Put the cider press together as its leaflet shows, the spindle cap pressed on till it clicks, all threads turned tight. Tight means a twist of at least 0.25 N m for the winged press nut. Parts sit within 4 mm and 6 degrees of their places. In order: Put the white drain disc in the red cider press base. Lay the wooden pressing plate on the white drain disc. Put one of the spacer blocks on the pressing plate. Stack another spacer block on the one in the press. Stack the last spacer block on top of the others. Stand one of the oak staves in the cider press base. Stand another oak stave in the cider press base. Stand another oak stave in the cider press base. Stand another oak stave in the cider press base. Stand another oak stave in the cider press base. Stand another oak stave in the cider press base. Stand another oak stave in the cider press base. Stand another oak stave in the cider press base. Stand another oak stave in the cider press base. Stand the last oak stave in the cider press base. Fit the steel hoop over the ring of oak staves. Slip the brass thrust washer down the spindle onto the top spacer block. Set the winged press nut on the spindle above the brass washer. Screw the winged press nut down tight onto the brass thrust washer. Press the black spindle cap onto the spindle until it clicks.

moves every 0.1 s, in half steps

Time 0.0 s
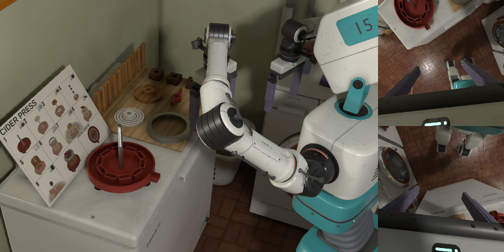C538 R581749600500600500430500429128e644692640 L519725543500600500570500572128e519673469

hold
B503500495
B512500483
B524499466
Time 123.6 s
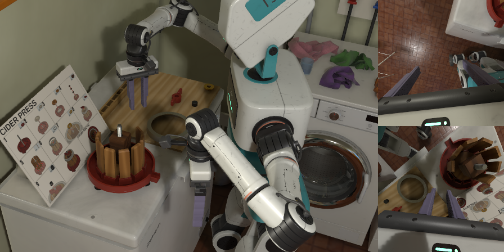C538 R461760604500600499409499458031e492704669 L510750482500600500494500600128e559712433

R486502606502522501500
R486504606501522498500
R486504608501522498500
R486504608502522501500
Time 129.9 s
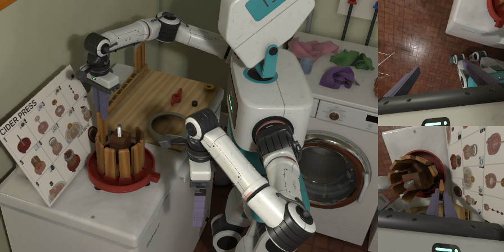C538 R434762586500600501421499561010e482705642 L510750482500600500494500600128e559712433

R513524471
R504516489498500499500
R501506498
hold
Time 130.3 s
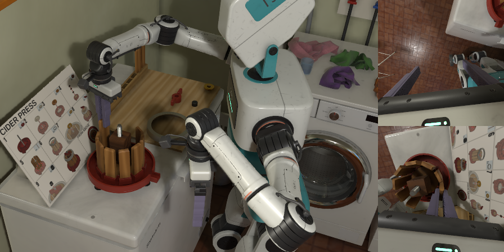C538 R435765582500600500421500562010e481707641 L510750482500600500494500600128e559712433

hold
R500510500
R502520501
R502526501
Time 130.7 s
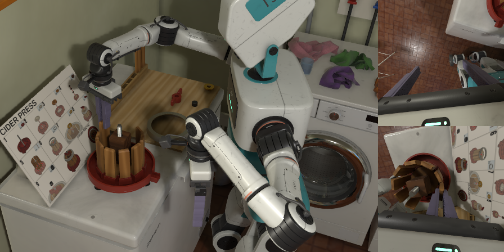C538 R436767582500600500421500562010e481708641 L510750482500600500494500600128e559712433

R500526500
R500526500
R500524500e499504502
R500516500
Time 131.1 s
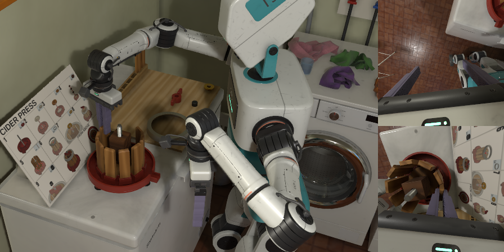C538 R436773582500600500421500562010e481710642 L510750482500600500494500600128e559712433

hold
hold
R500500500500500500521
hold
hold
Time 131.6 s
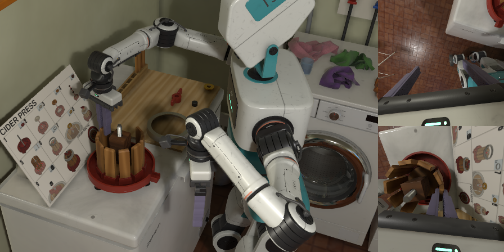C538 R436773582500600500421500562017e481710642 L510750482500600500494500600128e559712433

hold
hold
hold
R500490500
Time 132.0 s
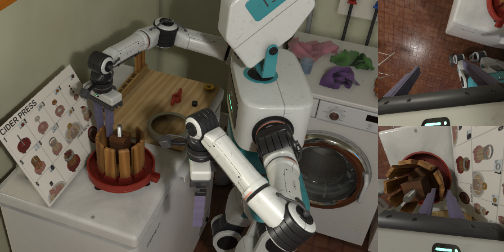C538 R436773582500600500421500561031e481710642 L510750482500600500494500600128e559712433

R500468500
R499448502
R502438505
R503446525500498500500
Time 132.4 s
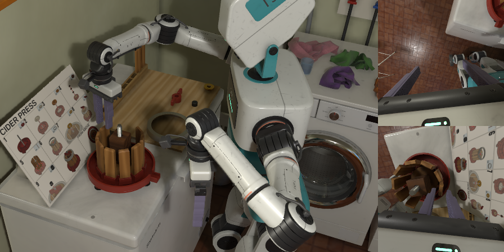C538 R436764582500600500421500562031e482706641 L510750482500600500494500600128e559712433

R506468556500496500500
R508488585500494500500
R509498598500494500500
R511502605501494498500
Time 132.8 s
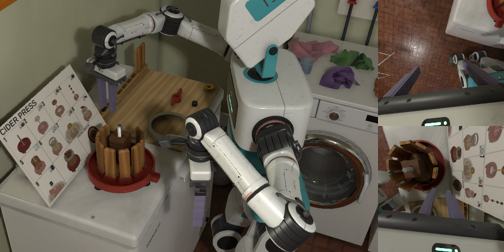C538 R437759599499600500419499558031e486704655 L510750482500600500494500600128e559712433

R512502606501494498500
R511502605501494498500
R511502605501494498500
R511504605500494500500
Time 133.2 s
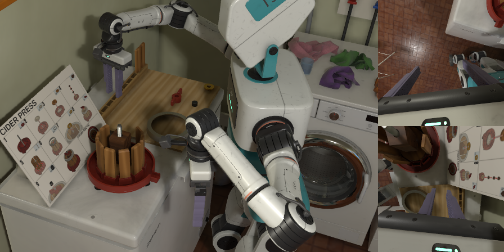C538 R440760622500600500416500555031e493707672 L510750482500600500494500600128e559712433

R512504606500494500500
R512504606501492498500e545504554
R511502605501492498500
R511502605502494501500
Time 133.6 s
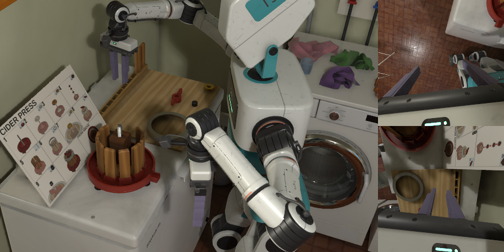C538 R442761645500600499413500550031e504709685 L510750482500600500494500600128e559712433

R511502605502494501500
R511502605501494498500
R511504605501494498500
R511504605502494501500
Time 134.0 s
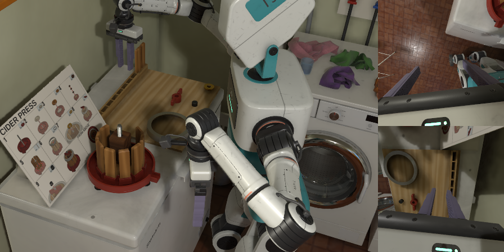C538 R444761668500600499411500546031e513712693 L510750482500600500494500600128e559712433

R510504607502494501500
R510502607500494500500
R511504605501494498500
R511504605503494499500
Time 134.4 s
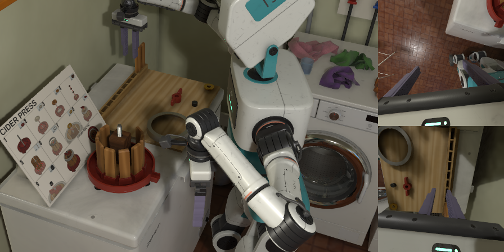C538 R447762691500600499409501541031e519714698 L510750482500600500494500600128e559712433

R511502605502494501500
R511502605502492501500e507494503
R511504605502492501500
R509514594502494501500
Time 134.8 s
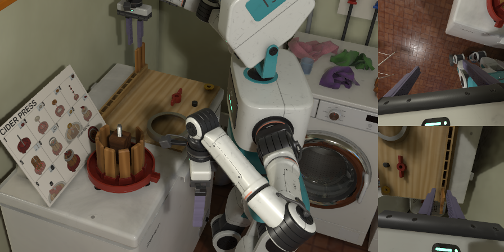C538 R449763714500600499407500536031e520713698 L510750482500600500494500600128e559712433

R508536574502496501500
R503554546
R500566522
R499562504
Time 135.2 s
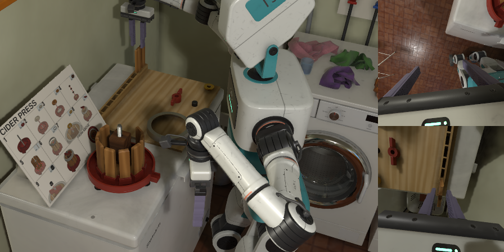C538 R450773725500600499406500535031e520717698 L510750482500600500494500600128e559712433

R498548499
R498528499
R500512500
hold
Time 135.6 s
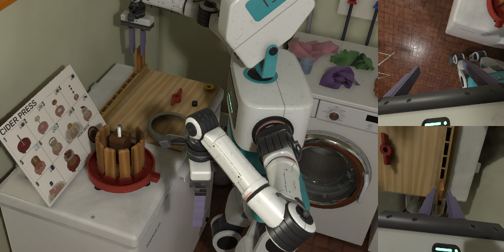C538 R450780725500600500406500535031e521719699 L510750482500600500494500600128e559712433

hold
hold
R500500500500500500468
hold
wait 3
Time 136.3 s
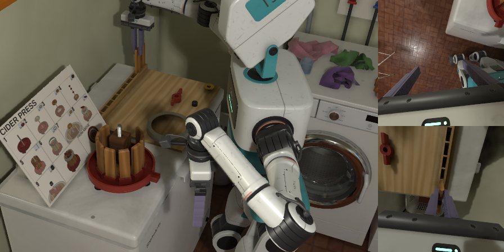C538 R450780725500600500406500535011e521719699 L510750482500600500494500600128e559712433

hold
hold
hold
R500488500
R500466500
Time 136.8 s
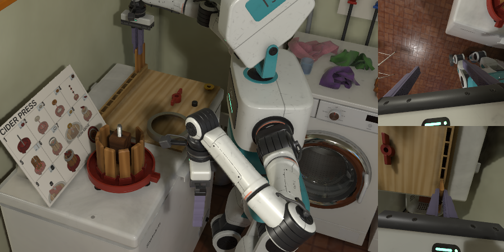C538 R450779725500600500406500535010e521719699 L510750482500600500494500600128e559712433

R498446499
R498432499
R499432485500504500500
R503442460500512500500
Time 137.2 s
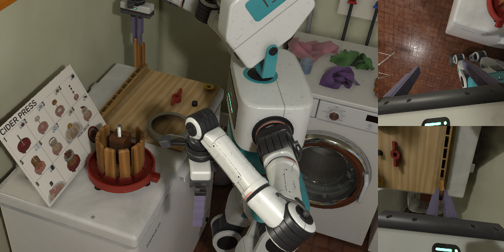C538 R450765723499600500407499537010e519715698 L510750482500600500494500600128e559712433

R505462433501524498500
R507482410501532498500
R507494395498536499500e520502510
R507500389498540499500e515496506
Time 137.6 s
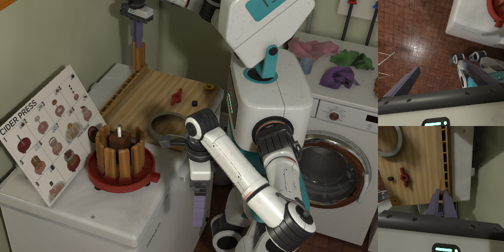C538 R451761703500600501419499558010e524714700 L510750482500600500494500600128e559712433

R508500387498540499500e504498501
R507500389498538499500e493502497
R507500389496538499500e488498493
R507500389496540500500e484494492
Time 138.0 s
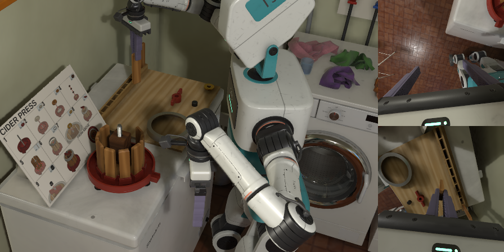C538 R453761679500600501439499579010e523714700 L510750482500600500494500600128e559712433

R505500388497540501500e475490486
R505500388498538499500
R505498388498538499500
R507498389498540499500
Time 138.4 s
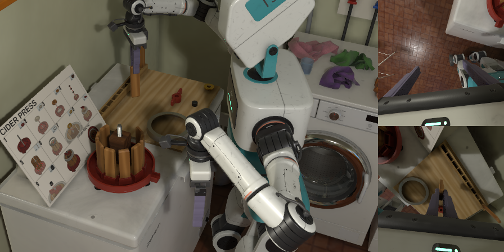C538 R454760655500600501465499594010e516711696 L510750482500600500494500600128e559712433

R509500390498540499500
R506500391498538499500
R506498391500538500500e453478456
R506498391500540500500e453474450
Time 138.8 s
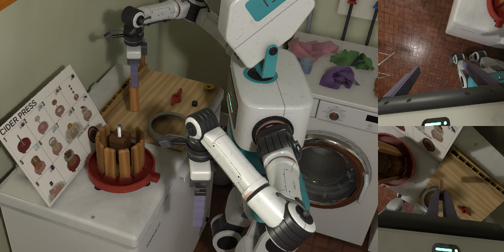C538 R456760631500600501493499600010e506708687 L510750482500600500494500600128e559712433

R507498389497540501500e453476445
R506498391497538501500
R504500392500536500500
R503502394500534500500
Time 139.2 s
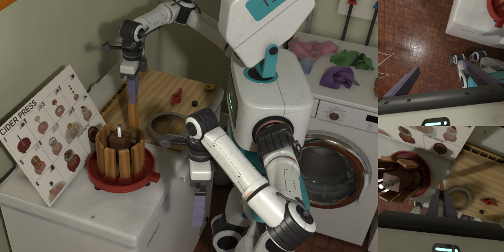C538 R457760607500600501521499598010e495703673 L510750482500600500494500600128e559712433

R499506399497528501500
R496508406497518501500
R492514426498510499500
R494522455500506500500
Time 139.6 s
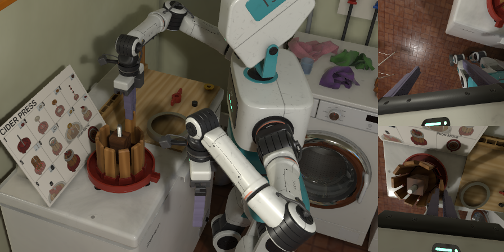C538 R456763589501600501533499594010e487702658 L510750482500600500494500600128e559712433

R497522480
R500512494
hold
hold
hold
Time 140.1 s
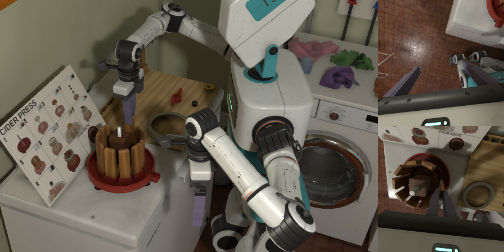C538 R456765587500600501534499594010e486703656 L510750482500600500494500600128e559712433

R500510500
R500520500
R500526500
R500526500
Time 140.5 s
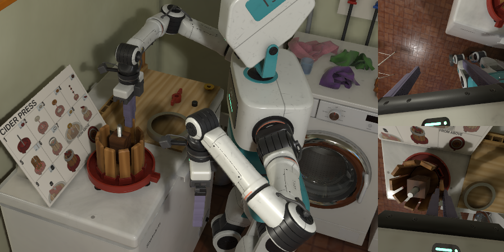C538 R456769587500600501534499594010e486705656 L510750482500600500494500600128e559712433

R500524500
R500524500499500502500
R500516500
hold
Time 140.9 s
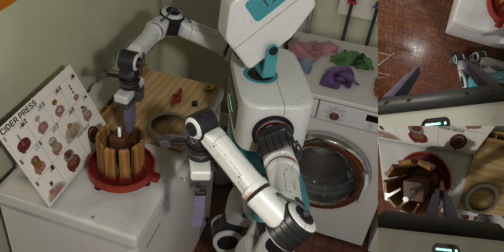C538 R456773587500600500534500594010e485707656 L510750482500600500494500600128e559712433

hold
R500500500500500500521
hold
hold
hold
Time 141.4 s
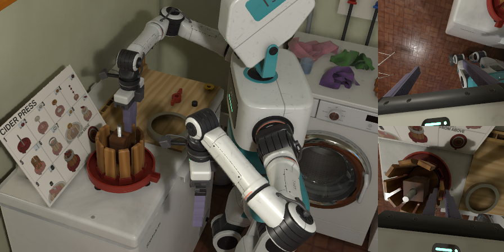C538 R456773587500600500534500594031e485707656 L510750482500600500494500600128e559712433

hold
hold
R500488500
R500468500e505478498
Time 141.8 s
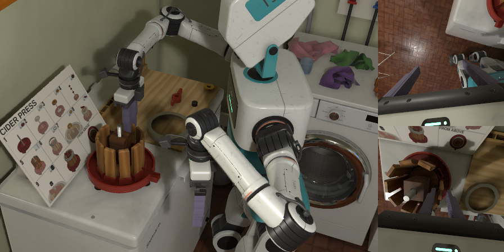C538 R456771587500600500534500594031e485706656 L510750482500600500494500600128e559712433

R499448502
R500438506500498500500
R500446528500492500500
R498468559500482500500
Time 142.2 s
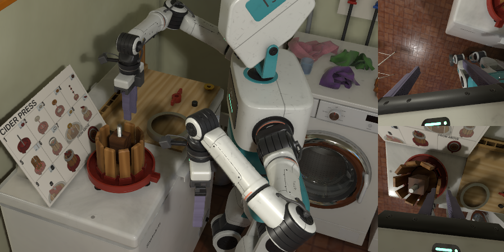C538 R456760591499600500530500596031e488701658 L510750482500600500494500600128e559712433

R498488587501474498500
R499500603501470498500
R499504607500468500500
R500504610500466500500
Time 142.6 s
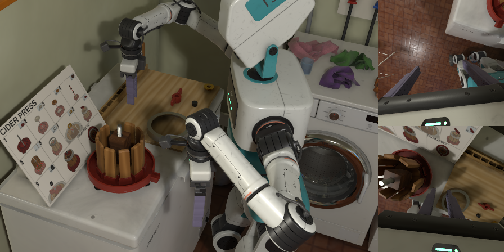C538 R456760614499600500507500600031e495704674 L510750482500600500494500600128e559712433

R498502609501466498500
R498502609503466499500
R499504607502468501500
R499504607500468500500e552512548
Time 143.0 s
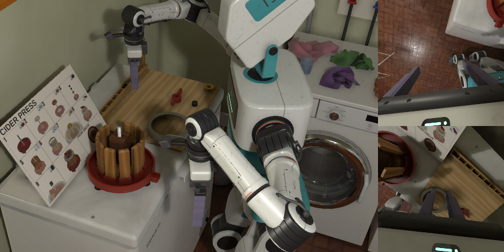C538 R455760637500600500482500598031e506709688 L510750482500600500494500600128e559712433

R498502609501466498500
R498502609502466501500
R498504609502466501500
R499504607502466501500
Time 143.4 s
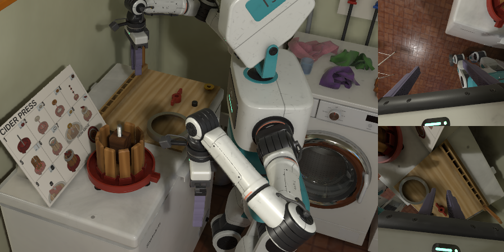C538 R455761661500600500458500591031e517712696 L510750482500600500494500600128e559712433

R498502609502468501500
R498502609501468498500
R499502607501466498500
R499504607502466501500
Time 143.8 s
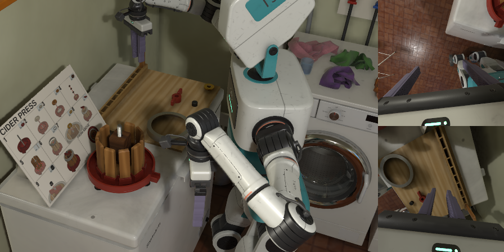C538 R455761685500600499437501577031e524715701 L510750482500600500494500600128e559712433

R498504609502466501500
R496502608502466501500e507496503
R496502608502466501500e500494500
R496502608502466501500e495494496
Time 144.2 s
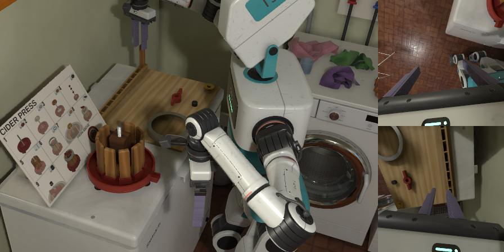C538 R454762709500600499419501559031e526715701 L510750482500600500494500600128e559712433

R498504609502468501500
R496502608502468501500
R496514597504470501500
R495534578504474501500
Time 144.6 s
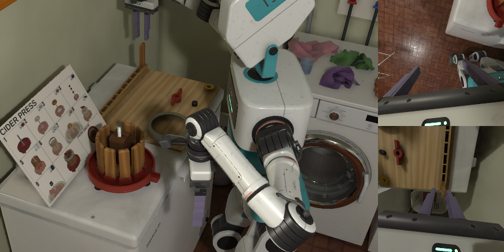C538 R454765730500600499408501539031e521714699 L510750482500600500494500600128e559712433

R497552552504482501500
R497564525
R495562507
R496550500
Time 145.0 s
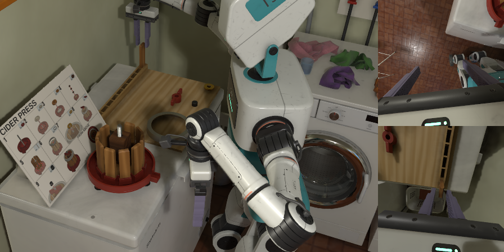C538 R454778735500600500406500534031e519718698 L510750482500600500494500600128e559712433

R498532499500500500500
hold
hold
hold
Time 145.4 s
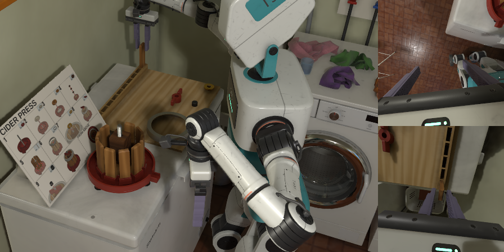C538 R454780735500600500406500534031e519719698 L510750482500600500494500600128e559712433

hold
R500500500500500500468
hold
hold
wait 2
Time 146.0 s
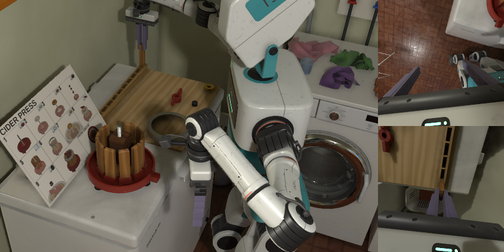C538 R454780735500600500406500534011e519719698 L510750482500600500494500600128e559712433

hold
R500496500
R500478500
R500458500
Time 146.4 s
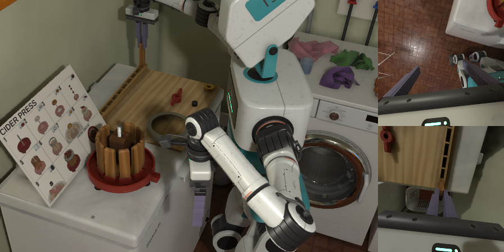C538 R454777735500600500406500534010e519718698 L510750482500600500494500600128e559712433

R501440498
R500432496
R498436478501504498500
R495450453501510498500
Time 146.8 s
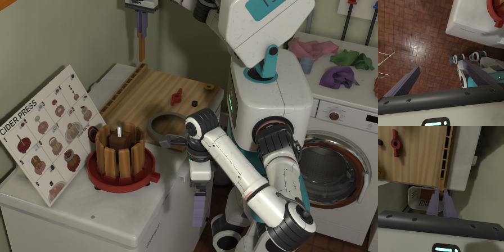C538 R454764732500600500407500536010e517713697 L510750482500600500494500600128e559712433

R493470424500516500500
R494488401500520500500
R493498390498520499500
R492500389496520499500e509500504
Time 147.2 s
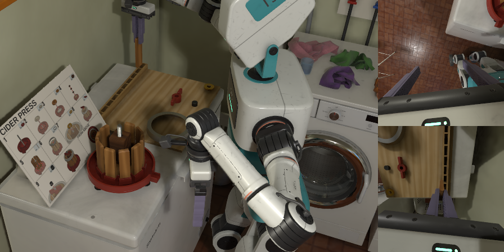C538 R452761711500600501413499549010e523714700 L510750482500600500494500600128e559712433

R492500389496522500500
R490500389497522501500
R490500387498522499500
R490500387498522499500
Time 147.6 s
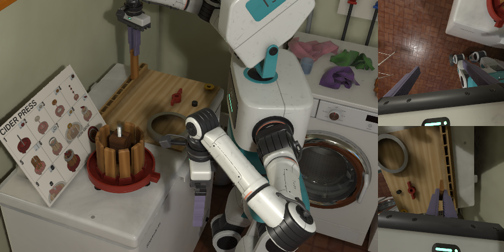C538 R450761687500600501422499563010e522714699 L510750482500600500494500600128e559712433

R492500389498522499500
R492500389497522501500
R491500391497522501500e463482475
R491500391498522499500
